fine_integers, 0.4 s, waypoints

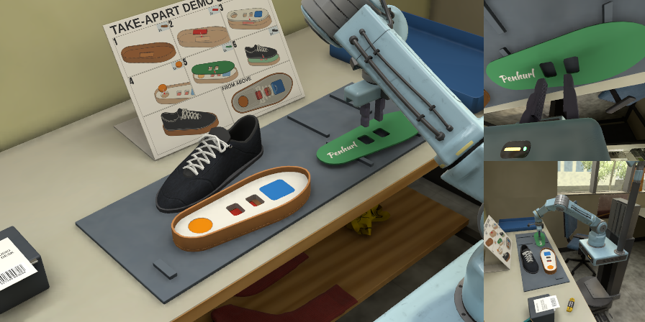R 534 -236 66, 0 0 -100, -10 -99 0, 28. Base. Camera -282 761 812, 66 -51 -56, -64 -77 -6
53374,-23554,6563,31372,-1587,-33,2771,0,0,0

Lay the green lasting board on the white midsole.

53144,-23645,2937,31400,-1495,73,2771,2,10,0
